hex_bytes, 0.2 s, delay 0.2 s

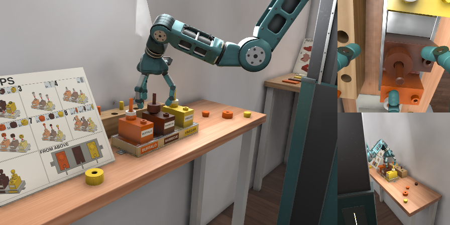R -44 270 981, 0 100 1, 44 1 -90, 96, tips 0 -61 153, 46 26 152, -47 27 153. Base. Camera 397, 1 30 95, 100 -4 0

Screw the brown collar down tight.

80F8088358018036498F48008468007DF7E980084A7D5800800800800
